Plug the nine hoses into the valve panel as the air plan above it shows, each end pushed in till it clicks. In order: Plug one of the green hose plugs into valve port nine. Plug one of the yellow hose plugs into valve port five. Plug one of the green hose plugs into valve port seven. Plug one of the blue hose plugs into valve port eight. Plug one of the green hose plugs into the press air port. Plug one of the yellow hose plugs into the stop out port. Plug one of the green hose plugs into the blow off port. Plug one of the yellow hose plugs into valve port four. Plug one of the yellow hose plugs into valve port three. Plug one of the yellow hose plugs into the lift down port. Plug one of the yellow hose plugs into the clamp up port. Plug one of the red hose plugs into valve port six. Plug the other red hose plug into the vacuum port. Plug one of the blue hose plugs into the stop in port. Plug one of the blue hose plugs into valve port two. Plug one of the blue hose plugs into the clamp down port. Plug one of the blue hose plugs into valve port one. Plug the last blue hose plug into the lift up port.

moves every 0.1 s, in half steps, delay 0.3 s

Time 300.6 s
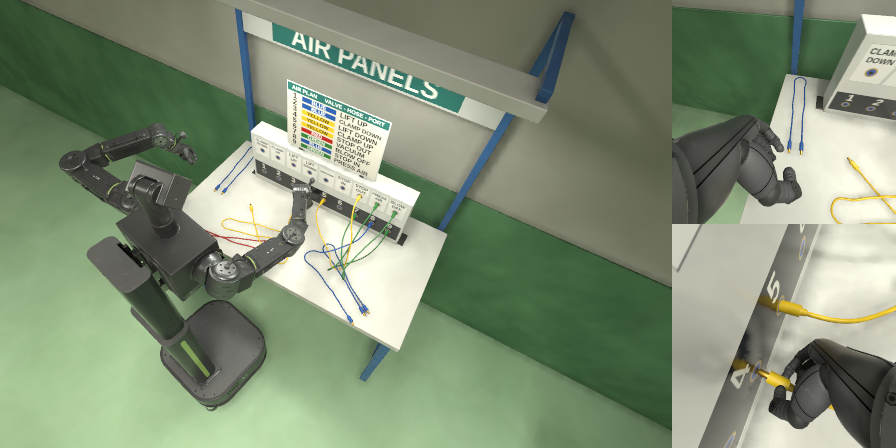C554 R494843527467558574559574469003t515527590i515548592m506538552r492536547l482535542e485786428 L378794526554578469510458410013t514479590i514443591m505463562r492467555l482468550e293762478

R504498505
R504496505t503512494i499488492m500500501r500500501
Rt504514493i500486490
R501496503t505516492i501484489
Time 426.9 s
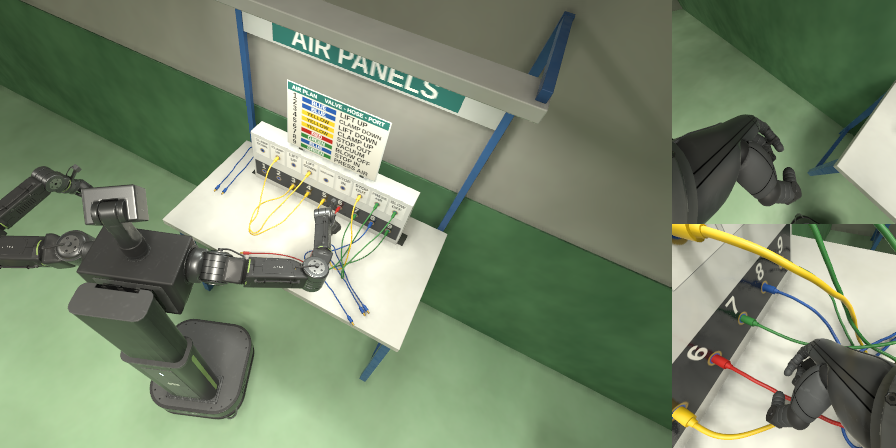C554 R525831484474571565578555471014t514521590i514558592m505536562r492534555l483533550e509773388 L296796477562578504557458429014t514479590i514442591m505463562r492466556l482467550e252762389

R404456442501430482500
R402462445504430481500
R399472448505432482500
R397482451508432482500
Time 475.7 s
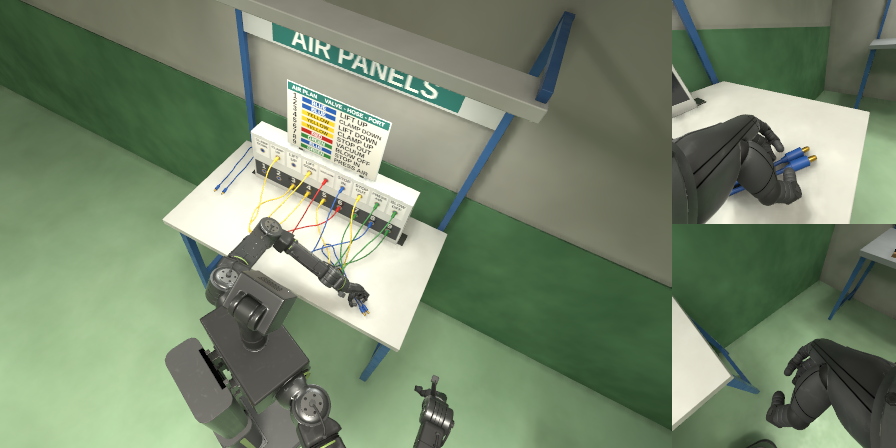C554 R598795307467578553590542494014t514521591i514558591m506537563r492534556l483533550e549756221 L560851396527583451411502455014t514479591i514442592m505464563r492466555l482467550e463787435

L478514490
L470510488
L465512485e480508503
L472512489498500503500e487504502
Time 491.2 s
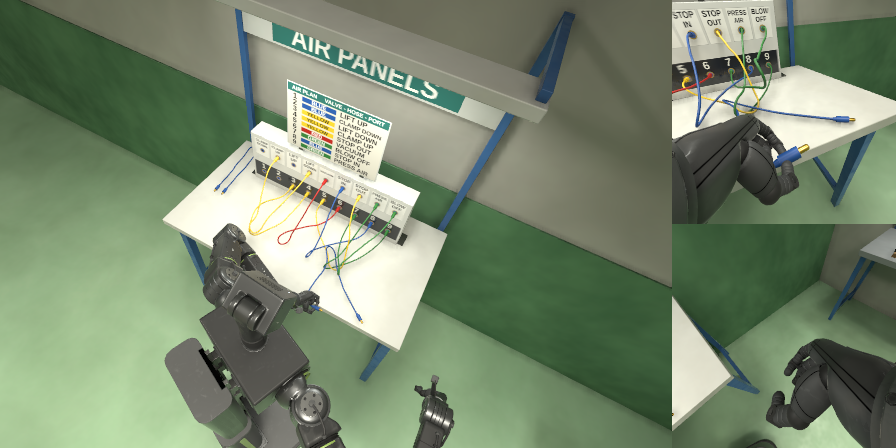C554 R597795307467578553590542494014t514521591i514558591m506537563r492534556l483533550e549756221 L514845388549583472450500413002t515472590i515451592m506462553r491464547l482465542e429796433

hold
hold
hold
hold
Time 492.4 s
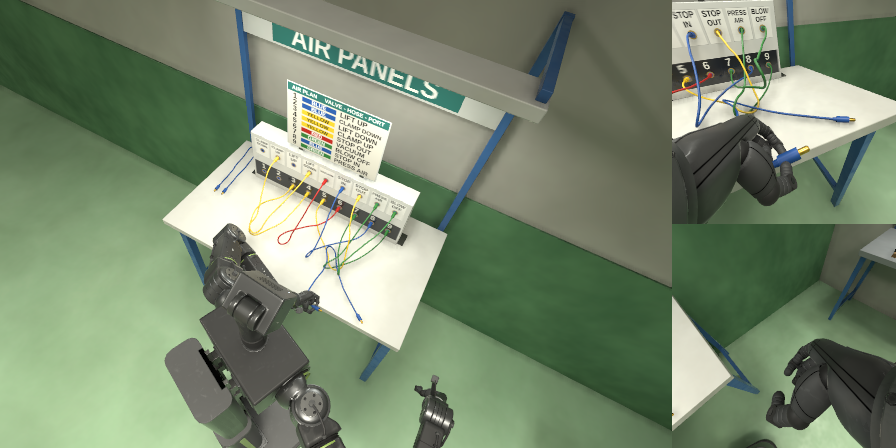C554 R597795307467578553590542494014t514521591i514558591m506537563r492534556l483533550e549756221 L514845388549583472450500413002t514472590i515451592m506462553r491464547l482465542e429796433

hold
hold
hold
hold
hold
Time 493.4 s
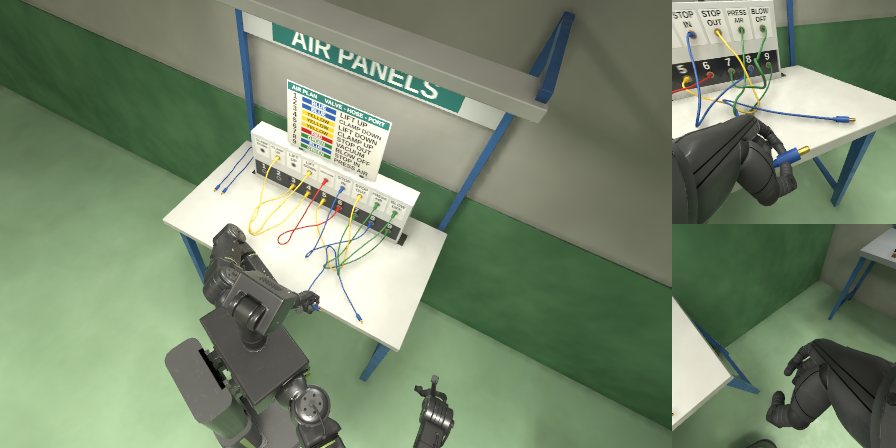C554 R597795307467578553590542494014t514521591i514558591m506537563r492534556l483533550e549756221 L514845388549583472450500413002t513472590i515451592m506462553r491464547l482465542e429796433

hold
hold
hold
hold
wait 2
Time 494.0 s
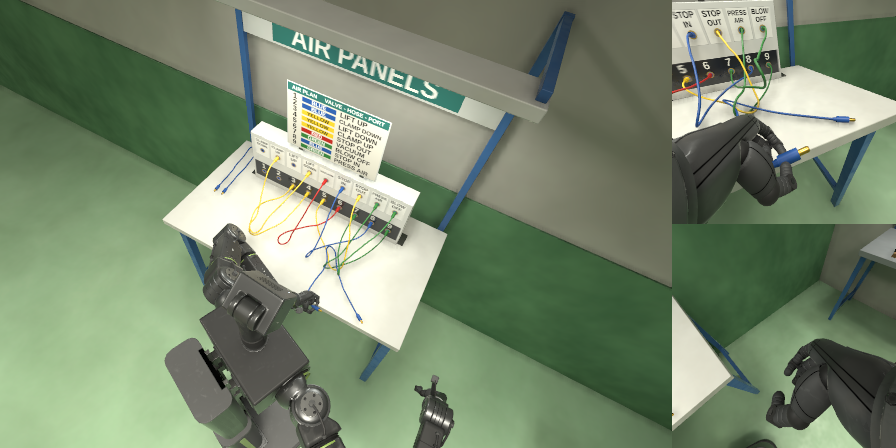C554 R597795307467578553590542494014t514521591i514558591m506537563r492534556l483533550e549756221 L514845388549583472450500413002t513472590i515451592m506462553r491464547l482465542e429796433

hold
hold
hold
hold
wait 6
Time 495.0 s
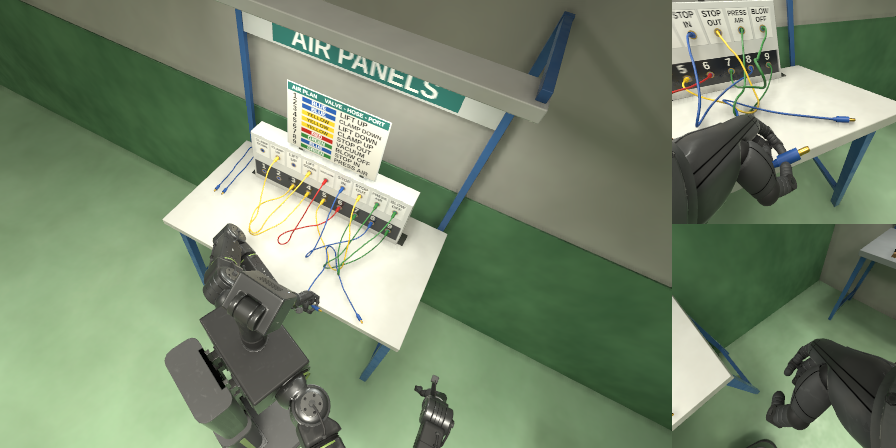C554 R597795307467578553590542494014t514521591i514558591m506537563r492534556l483533550e549756221 L514845388549583472450500413002t513472590i515451592m506462553r491464547l482465542e429796433

hold
hold
hold
hold
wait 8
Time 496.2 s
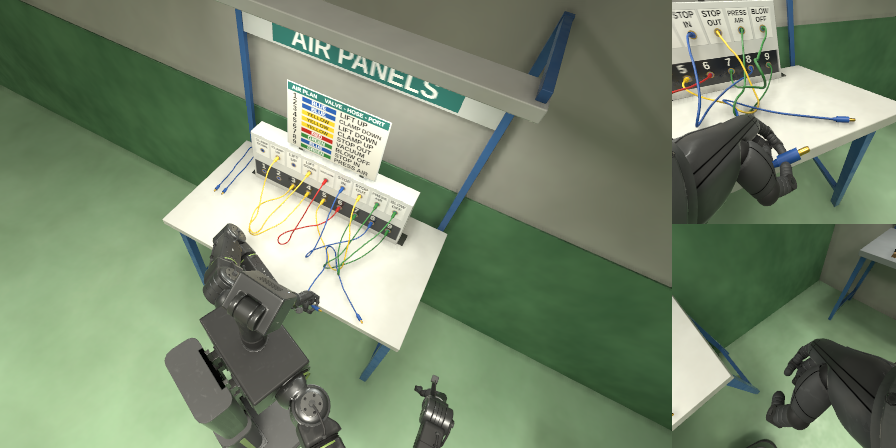C554 R597795307467578553590542494014t514521591i514558591m506537563r492534556l483533550e549756221 L514845388549583472450500413002t513472590i515451592m506462553r491464547l482465542e429796433

hold
hold
hold
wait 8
Lt506480487i505520485
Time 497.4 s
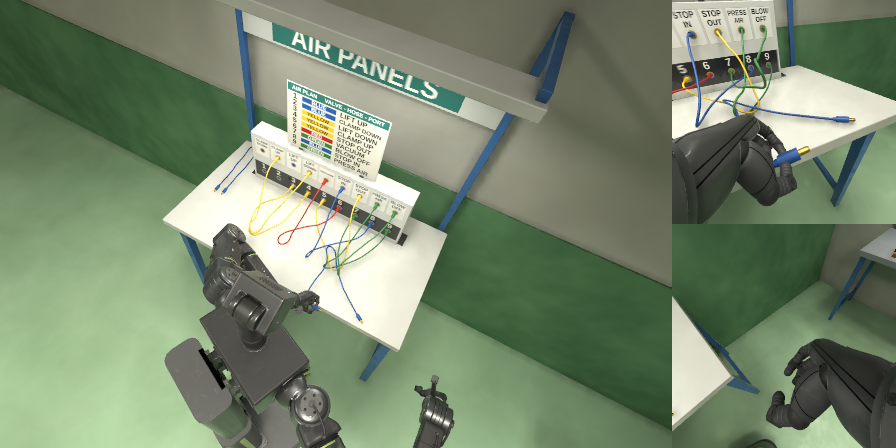C554 R597795307467578553590542494014t514521591i514558591m506537563r492534556l483533550e549756221 L514845388549583472450500413002t513472590i515451592m506462553r491464547l482465542e429796433

hold
hold
hold
hold
hold
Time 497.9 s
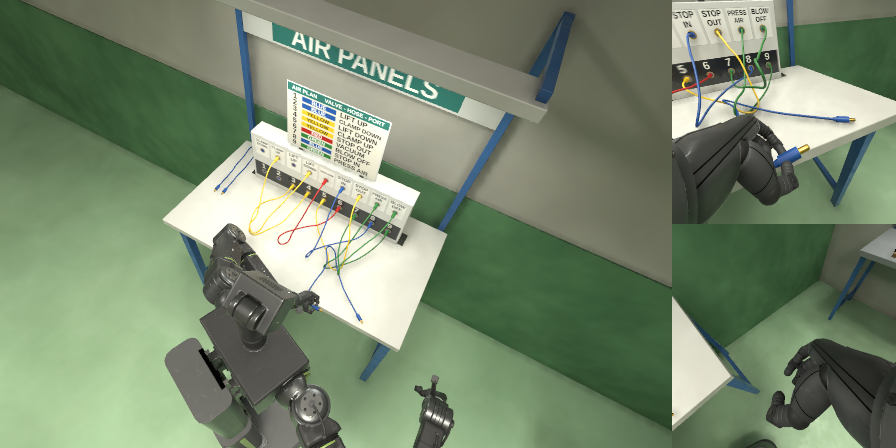C554 R597795307467578553590542494014t514521591i514558591m506537563r492534556l483533550e549756221 L514845388549583472450500413002t516472590i515451592m506462553r491464547l482465542e429796433

hold
hold
hold
hold
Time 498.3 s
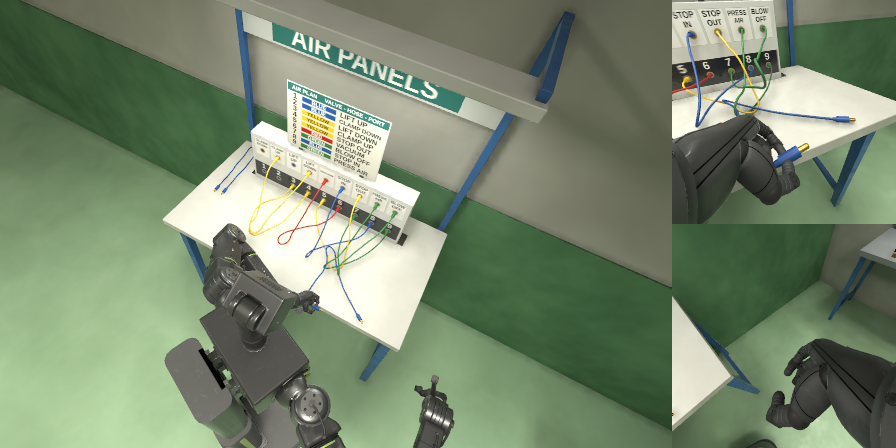C554 R597795307467578553590542494014t514521591i514558591m506537563r492534556l483533550e549756221 L514845388549583472450500413002t517472589i515451592m506462553r491464547l482465542e429796433

Lt501480487i505520484
hold
hold
hold
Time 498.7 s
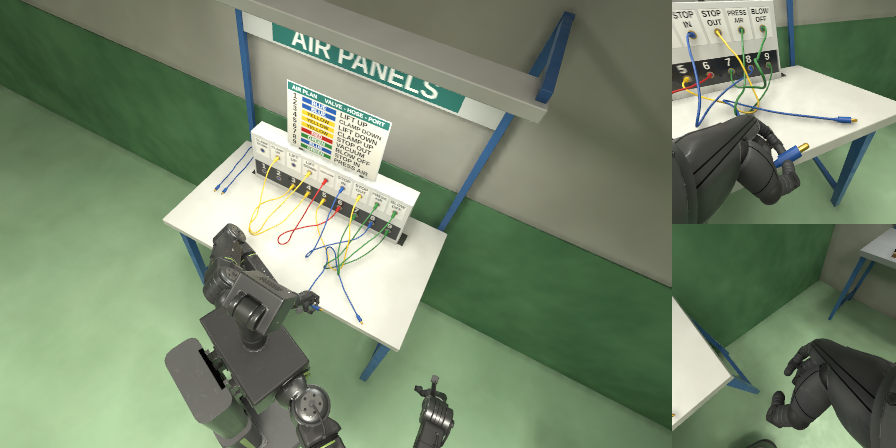C554 R597795307467578553590542494014t514521591i514558591m506537563r492534556l483533550e549756221 L514845388549583472450500413002t517472589i515451592m506462553r491464547l482465542e429796433

hold
B500501500
B499507502
B499517506
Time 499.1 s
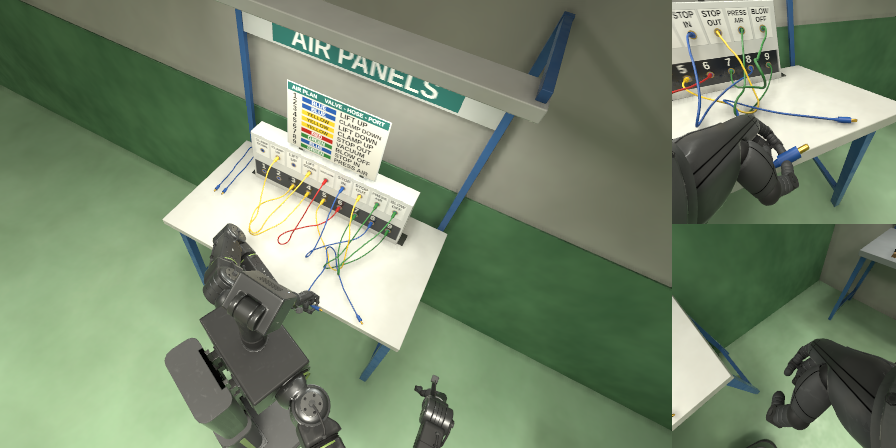C554 R597795307467578553590542494014t514521591i514558591m506537563r492534556l483533550e549756221 L514845388549583472450500413002t515472589i515451592m506462553r491464547l482465542e429796433

B498528510
B497538514
B495547516
B495555519
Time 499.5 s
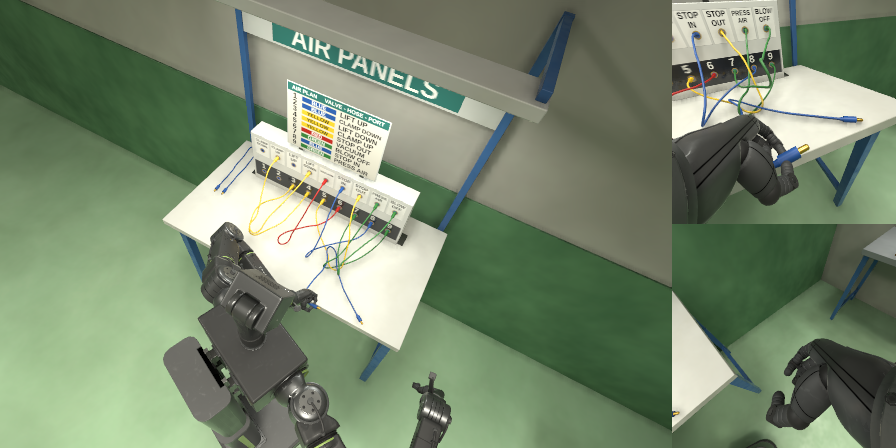C554 R595796311466578553590543495014t514521591i514558591m506537563r492534556l483533550e548756224 L511845391549583473451501413002t515472589i515451592m506462553r491464547l482465542e426796435

B494561521
B494565523
B493568524
B493569524
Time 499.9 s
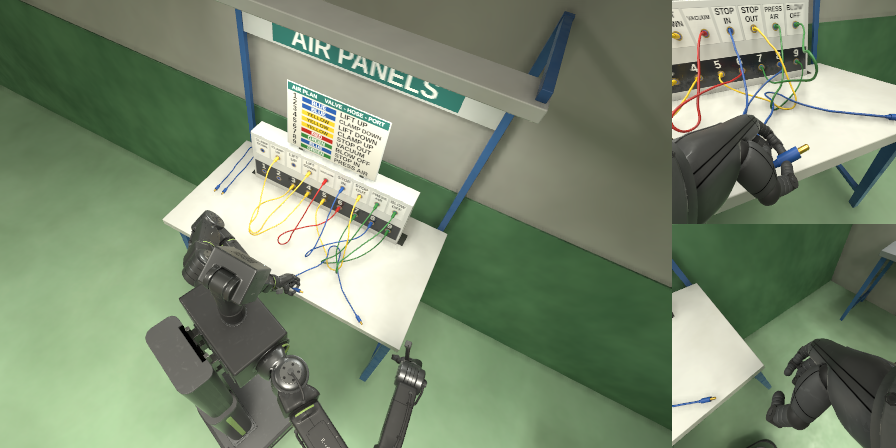C554 R579795333464578551591542499014t514521591i514558591m506537563r492534556l483533550e538756241 L491845409551583475456500410002t515472589i515451592m506462553r491464547l482465542e406796447

B493568524
B494565523
B495561521
B495555519
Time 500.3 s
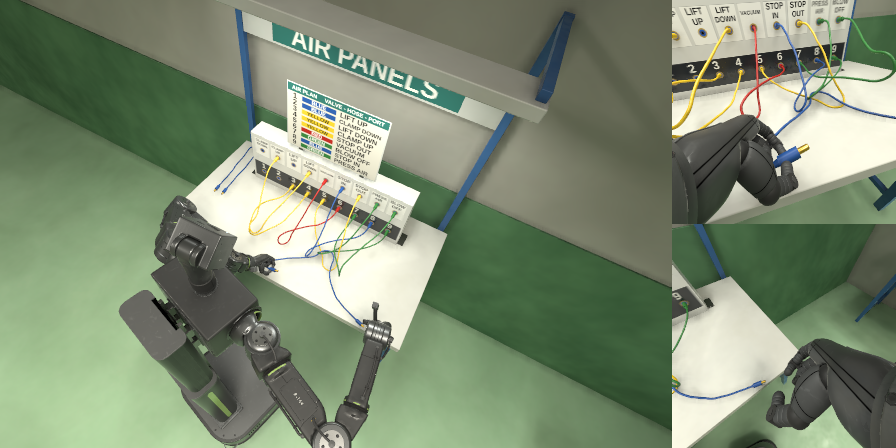C554 R557795361461578548590542506014t514521591i514558591m506537563r492534556l483533550e523756266 L464845431552583479462500408002t515472589i515451592m506462553r491464547l482465542e377796462

B495548517
B496539514
B498529510
B499518506
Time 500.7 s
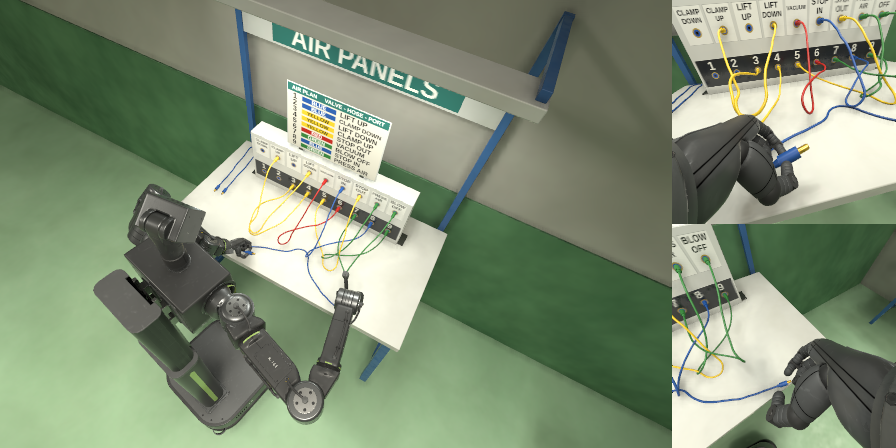C554 R538795383458578546590542510014t514521591i514558591m506537563r492534556l483533550e507756289 L441845447554582481467500406002t515472589i515451592m506462553r491464547l482465542e349796475

hold
hold
hold
hold
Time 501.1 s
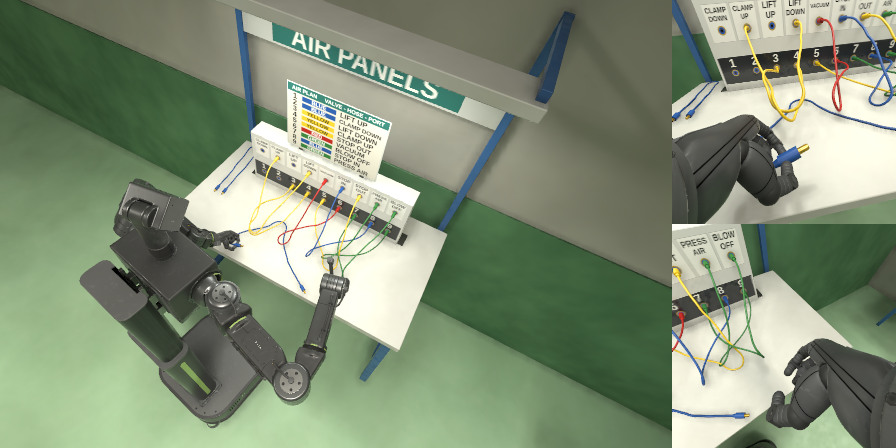C554 R526795395457578544590542513014t514521591i514558591m506537563r492534556l483533550e498756299 L427845456554582483470500405002t515472589i515451592m506462553r491464547l482465542e335796480

hold
hold
hold
hold
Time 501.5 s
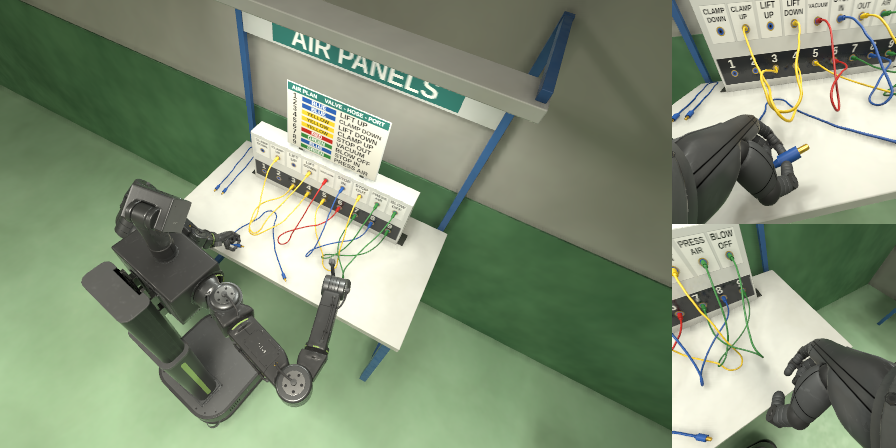C554 R527795394456578545590542513014t514521591i514558591m506537563r492534556l483533550e498756299 L428845455554583484470500405002t515472589i515451591m506462553r491464547l482465542e335796480

hold
hold
hold
hold
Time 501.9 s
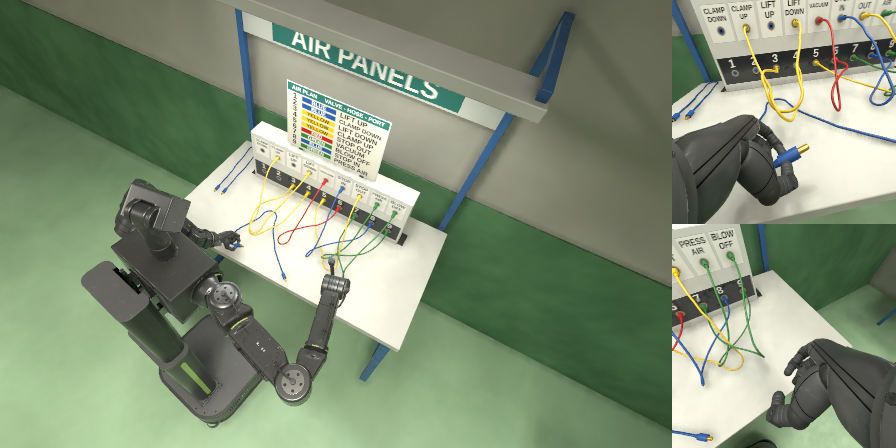C554 R527795394457578545590542513014t514521591i514558591m506537563r492534556l483533550e498756300 L428845455554583483470500405002t515472589i515451591m506462553r491464547l482465542e335796480

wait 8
Lt502480488
hold
hold
L493490508493496501500
L486480517486492501500
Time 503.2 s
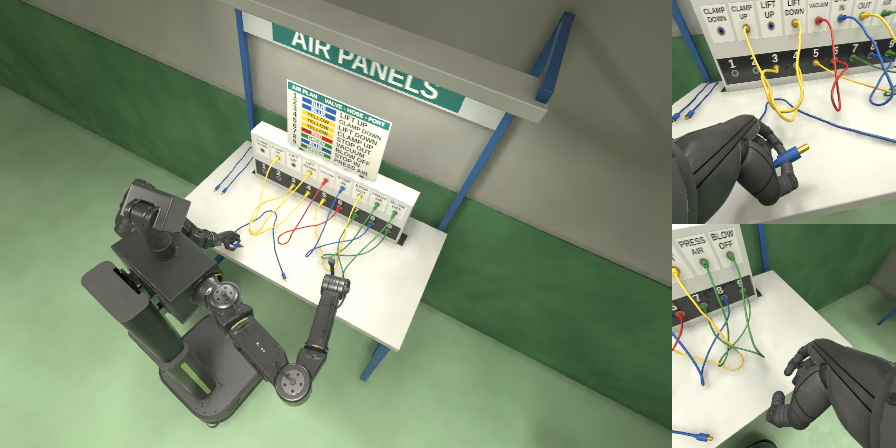C554 R526795394457578545590542513014t514521591i514558591m506537563r492534556l483533550e498756300 L428845455554583483470500405002t515472589i515451591m506462553r491464547l482465542e335796480

L474462534471486502500
L465448549460480503500
L458436563449476501500
L455428569444472498500
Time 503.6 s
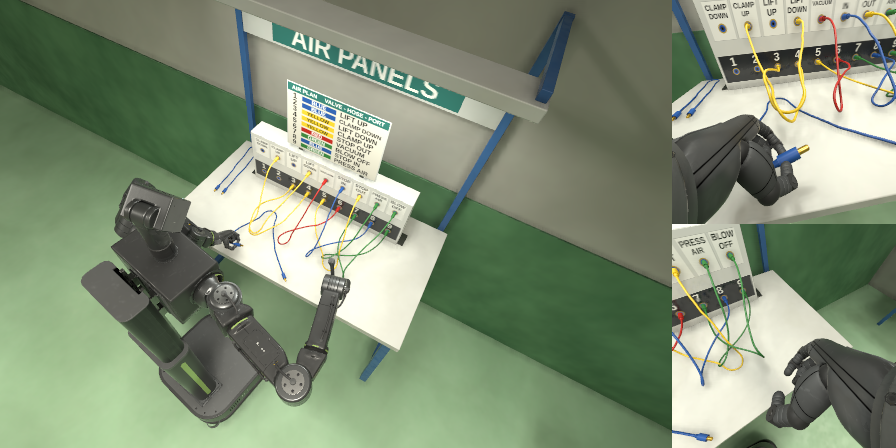C554 R527795394457578545590542513014t514521591i514558591m506537563r492534556l483533550e498756300 L427844456554582482472497404002t514472589i515451592m506462553r491464547l482465542e333794481

L456420567445468496500
L460416563447466496500
L470410561451464493500
L477408561457462492500
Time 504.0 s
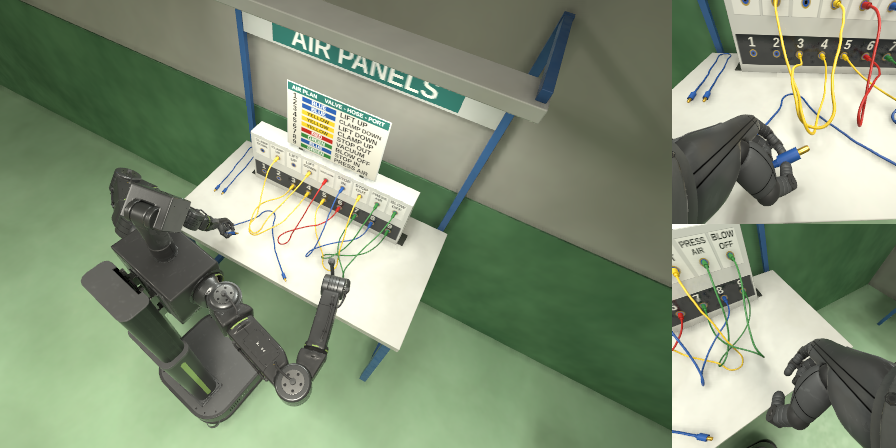C554 R526795394456578545590542513014t514521591i514558591m506537563r492534556l483533550e498756299 L421834465557576468485471406002t513472589i515451591m506462553r491464547l482465542e322780482

L483406559459460491500
L484408557459460491500
L485408556460460489500
L487412557461460487500
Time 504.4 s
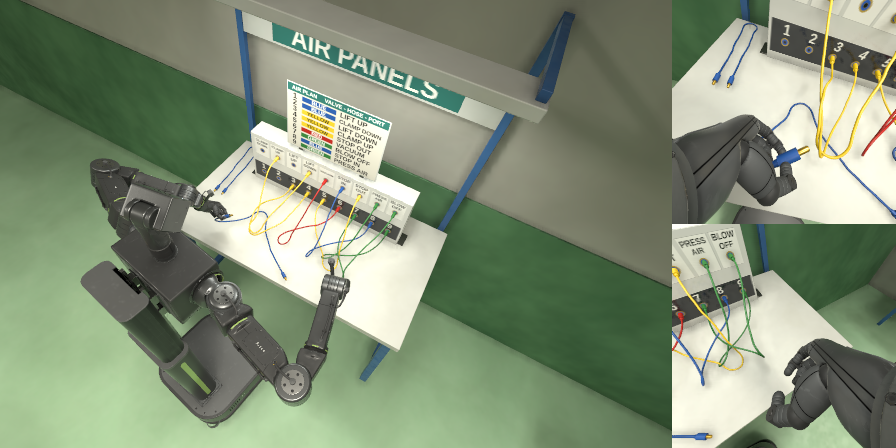C554 R526795394457578545590542513014t514521591i514558591m506537563r492534556l483533550e498756299 L416819476567563460502445417002t513472590i515451591m506462553r491464547l482465542e312767478

L492426560464458487500
L497448567468456487500
L505480576474454490500
L512508585477452492500
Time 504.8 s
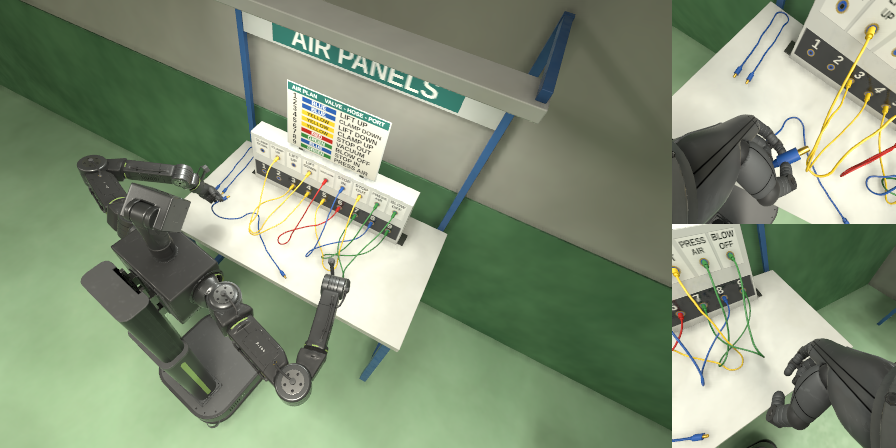C554 R526795394457578545590542513014t514521591i514558591m506537563r492534556l483533550e498756300 L413803486580549465516427434002t513472590i515451591m506462553r491464547l482465542e308761474

L519534584480452495500
L525550578483458497500
L530566565489468499500e549526535
L537578553493478501500
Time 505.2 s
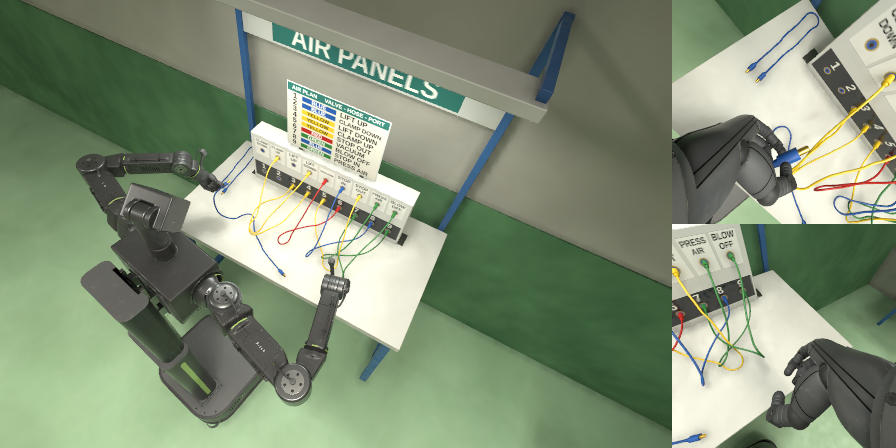C554 R526795394457578545590542513014t514521591i514558591m506537563r492534556l483533550e498756300 L414797499590539480526415453002t513472590i515451591m506462553r491464547l482465542e309761476

L541588541496486503500
L544594536497492505500
L546596533497494505500
L547594531497494505500
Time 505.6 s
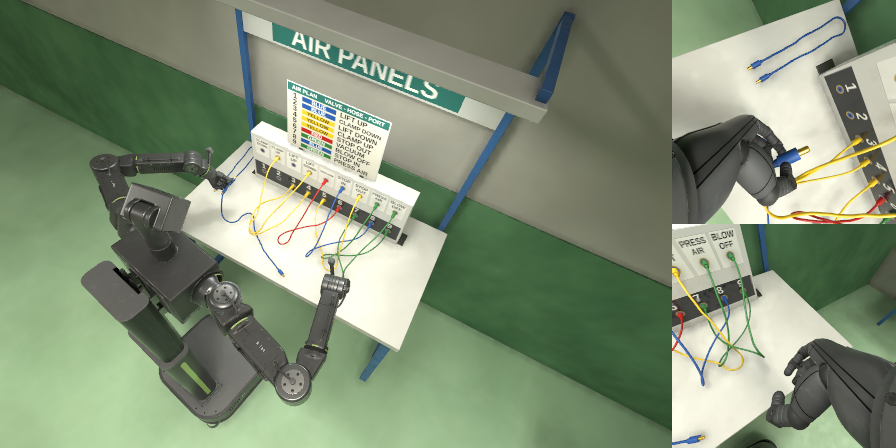C554 R526795394457578545590542513014t514521591i514558591m506537563r492534556l483533550e498756299 L420807512593536495533411467002t513472590i515451591m506462553r491464547l482465542e316765481

L554586530498492503500
L565576532498490503500
L578562532498488503500e593538522
L587550533499488502500
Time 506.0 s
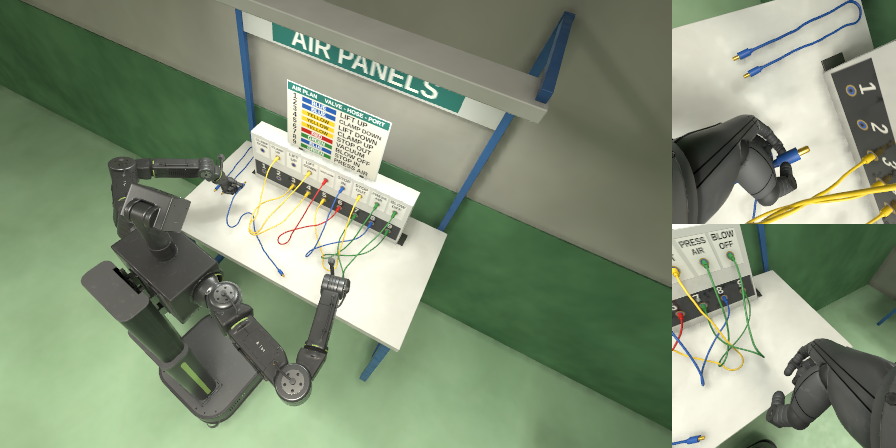C554 R526795394457578545590542513014t514521591i514558591m506537563r492534556l483533550e498756299 L427823519592539498536411471002t513472590i515451591m506462553r491464547l482465542e327773486

L591540535501488503500
L587534537502488501500
L572526543502490501500
L558518548
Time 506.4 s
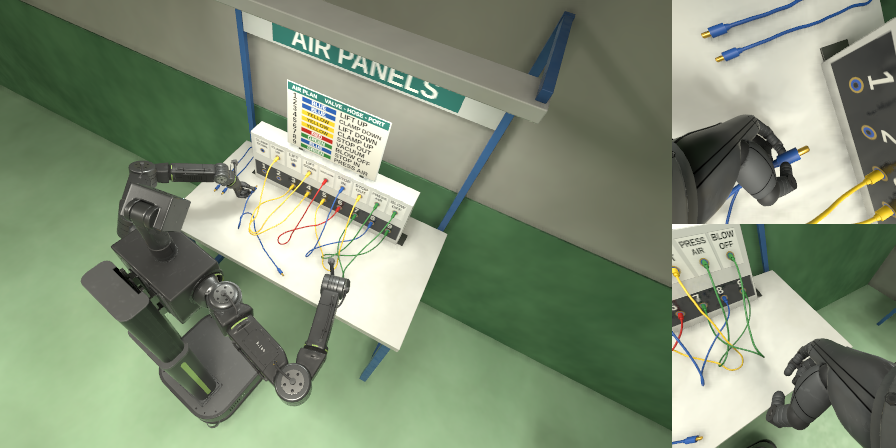C554 R526795394457578545590542513014t514521591i514558591m506537563r492534556l483533550e498756299 L440834525592540503539411476002t513472590i515451591m506462553r491464547l482465542e341780490

L544512552502496501500
L535508552
L524506543
L515504531
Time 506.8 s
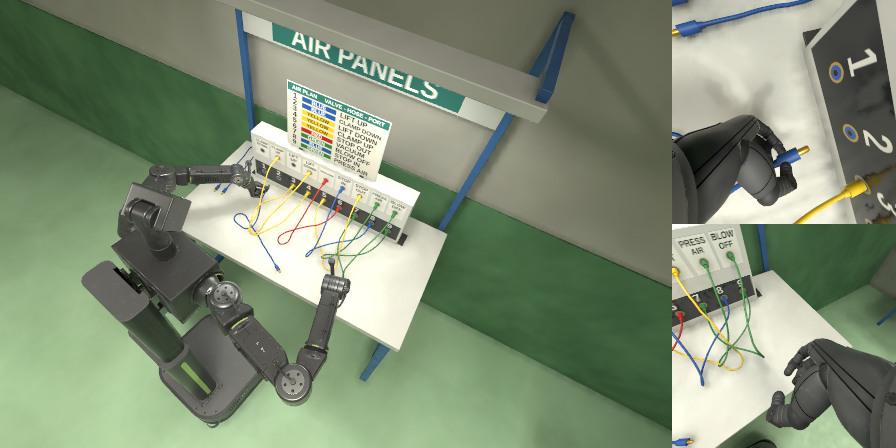C554 R527795394457578545590542513014t514521591i514558591m506537563r492534556l483533550e498756299 L453839533591540508541411478002t513472590i515451591m506462553r491464547l482465542e357784491

L507502516
L503500506
hold
hold
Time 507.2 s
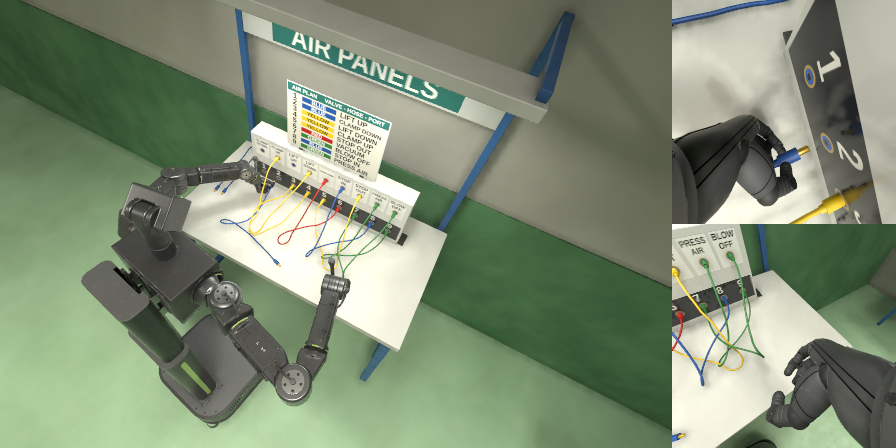C554 R527795394457578545590542513014t514521591i514558591m506537563r492534556l483533550e498756299 L458841541591540509541412479002t513472590i515451591m506462553r491464547l482465542e367785490

L498498499
hold
hold
Lt505480487i505520485
